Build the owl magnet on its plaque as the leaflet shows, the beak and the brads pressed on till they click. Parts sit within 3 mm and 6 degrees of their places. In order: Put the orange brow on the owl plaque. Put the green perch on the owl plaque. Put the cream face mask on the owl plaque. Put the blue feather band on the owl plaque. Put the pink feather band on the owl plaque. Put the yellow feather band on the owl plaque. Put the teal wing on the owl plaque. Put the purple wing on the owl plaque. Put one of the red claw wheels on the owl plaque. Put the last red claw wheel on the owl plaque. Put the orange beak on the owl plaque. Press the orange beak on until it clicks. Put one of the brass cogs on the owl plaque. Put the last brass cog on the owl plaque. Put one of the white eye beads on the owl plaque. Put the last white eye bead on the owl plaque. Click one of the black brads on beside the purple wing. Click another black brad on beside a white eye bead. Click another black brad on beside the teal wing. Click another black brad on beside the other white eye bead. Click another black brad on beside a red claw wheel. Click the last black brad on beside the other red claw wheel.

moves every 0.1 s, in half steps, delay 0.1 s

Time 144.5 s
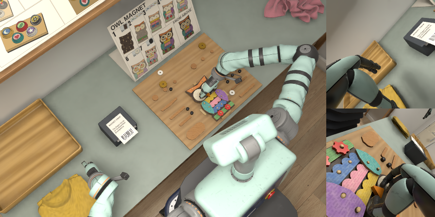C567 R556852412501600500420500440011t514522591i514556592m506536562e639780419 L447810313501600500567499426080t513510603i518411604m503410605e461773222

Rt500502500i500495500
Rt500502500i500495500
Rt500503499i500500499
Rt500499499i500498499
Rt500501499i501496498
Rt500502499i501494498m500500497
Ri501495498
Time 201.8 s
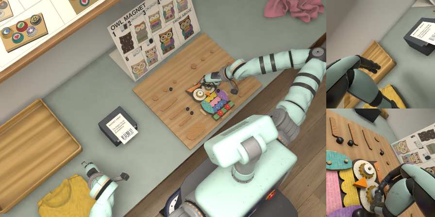C567 R557849421496600500402496521003t514527590i516548591m505538554e648775414 L447810313501600500567499426080t513510603i518411604m503410605e461772222

R503508500
R503502500
R503496500
R503492500
hold
hold
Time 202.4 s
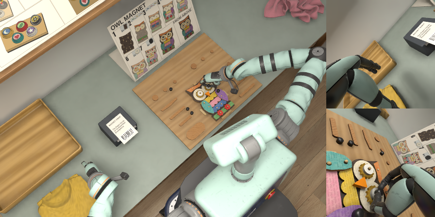C567 R557849421496600500402497521003t514527591i516548592m505538553e648775413 L447810313501600499567499426080t513510603i518411604m503410605e461772222

R503496500
R502498501t502514492i503486491
R500500500t501505498i501495498
Rt500499500i500501500
Rt500499500
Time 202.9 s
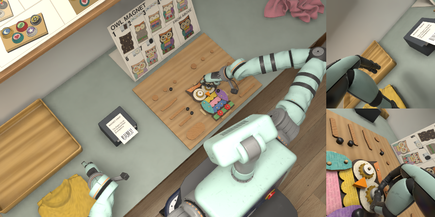C567 R557849421496600500402496521003t514527591i515548592m505538553e648775413 L447810313501600500567499426080t513510603i518411604m503410605e461772222

Rt500498500i500502500
Rt500498500i500503500
Rt499495501i499506500m500500501
Rm500499505
Rt500499500m500500505
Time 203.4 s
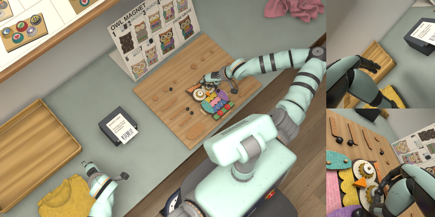C567 R557849421496600500402496521009t514523591i515553592m505538553e648775414 L447810313501600500567499426080t513510603i518411604m503410605e461772222

Rt501501499m500500505
Rt501502499i500500499m500500505
hold
hold
hold
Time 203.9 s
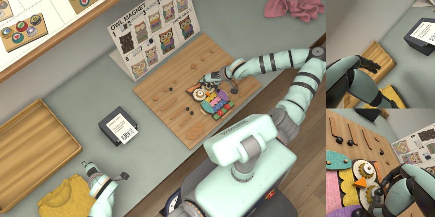C567 R557849421496600500402496521010t514523590i515556591m505537562e648775414 L447810313501600500567499426080t513510603i518411604m503410605e461772222

R503494500
R503488500
R501482496500498500500t500498500i500502500
R494478491500492500500
R486476482500482500500
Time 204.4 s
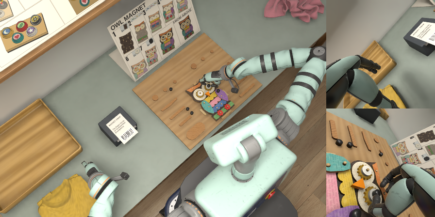C567 R557847421496600500402497519011t514522590i515557591m505537562e648774413 L447810313501600500567499426080t513510603i518411604m503410605e461772222

R475484469501466498500
R465494460501452498500
R455498450500440497500
R449498445500434497500
R450496443501434498500
